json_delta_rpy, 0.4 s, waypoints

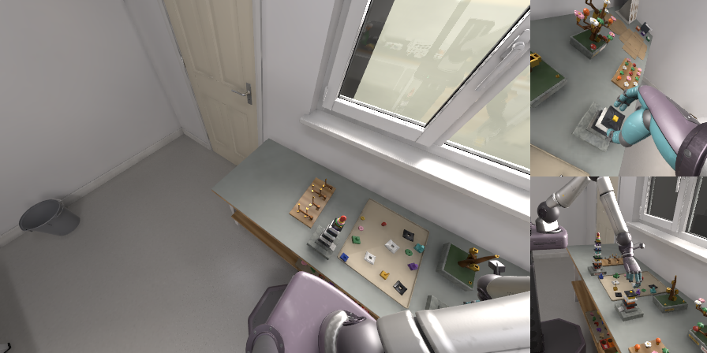R 425 -380 175, 1 0 -100, 3 -100 0, 46, tips 15 16 124, 24 77 126, 7 77 125, -10 40 66, -21 39 59. Base. Camera 0 197 932, 47 37 -80, 61 -79 0

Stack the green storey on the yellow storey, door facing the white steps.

{"arm": {"position": {"x": 83.3, "y": 81.5, "z": 7.4}, "rotation": {"roll": -0.1, "pitch": -2.0, "yaw": 28.5}, "grip": 0.44, "thumb": {"thumb_x": 0.0, "thumb_y": 0.5, "thumb_z": 0.0}, "index": {"index_x": 0.0, "index_y": -1.6, "index_z": 0.0}, "middle": {"middle_x": -1.0, "middle_y": -0.1, "middle_z": 0.0}, "ring": {"ring_x": -0.1, "ring_y": 0.0, "ring_z": 0.1}, "little": {"little_x": 0.3, "little_y": 0.0, "little_z": 0.0}}, "base": {"forward": 0.0, "left": 0.1, "turn_left": 0.0}}
